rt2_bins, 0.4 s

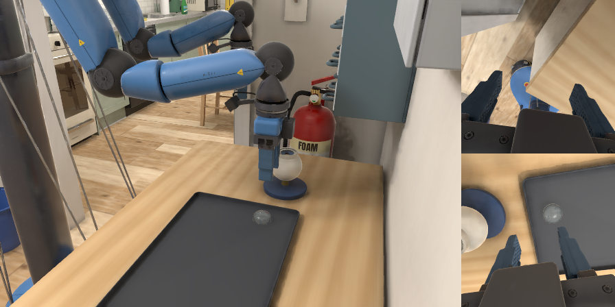R 541 -307 117, 0 0 -100, -36 -93 0, 52. L 516 129 169, 0 0 -100, 0 -100 0, 94. Base. Camera 421 -995 473, 5 91 -42, 100 -6 0

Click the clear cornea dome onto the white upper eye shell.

0 117 110 85 128 128 128 113 128 128 128 128 128 128 0 128 128 128
